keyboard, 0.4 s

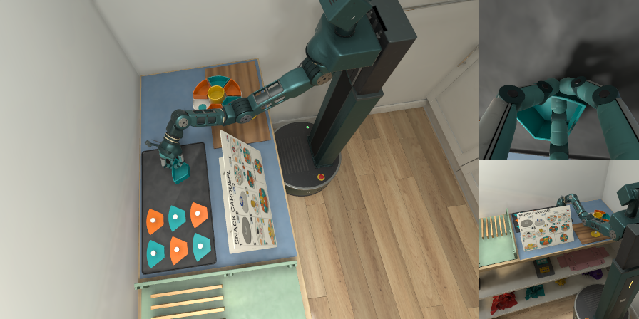R -366 1079 409, -16 95 -28, 61 32 73, 2, tips 0 -8 152, 7 4 153, -10 6 153. Base. Camera 1117, -6 93 37, 100 6 0

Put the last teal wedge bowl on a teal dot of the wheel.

> d3 r33 w14 i1 q1 x1 thumb 0 8 -4 index -9 -4 -7 middle 10 -6 -7
